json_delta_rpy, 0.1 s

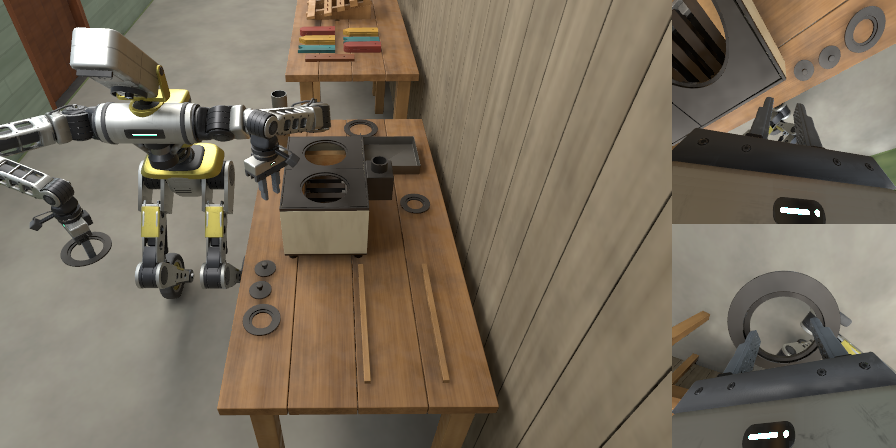R 357 -165 64, 0 0 -100, -71 -71 0, 71. L 331 399 256, 1 -1 -100, 74 -68 1, 30. Base. Camera 1333 593 1065, -73 -1 -68, -1 100 -1

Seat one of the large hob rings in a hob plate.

{"right": {"grip": 0.68}, "base": {"forward": -3.3, "left": 0.1, "turn_left": 0.0}}
